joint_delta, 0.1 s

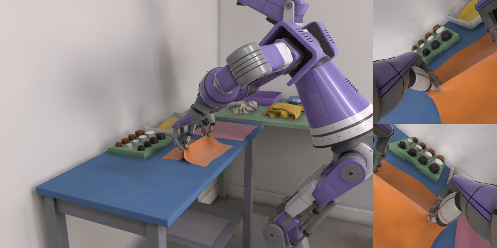R joints 85 -3 -88 105 20 -105 91, 385 160 53, 0 0 -100, 100 8 0, 0, tips 15 31 124, 18 44 123, 6 45 63, -11 43 56. L joints 69 95 -74 136 30 -44 69, 378 324 53, 0 0 -100, -100 0 0, 0, tips 13 -47 124, 22 -55 127, 5 -61 123, -13 -51 122. Torso joints 411. Base. Camera -249 1374 484, 49 -83 -27, -86 -50 -2

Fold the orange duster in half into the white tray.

R533501498503535502513500t501515496i502489495m500500501r500500500 L511504517506535488478500t504484494i498514495m500500500r500500500
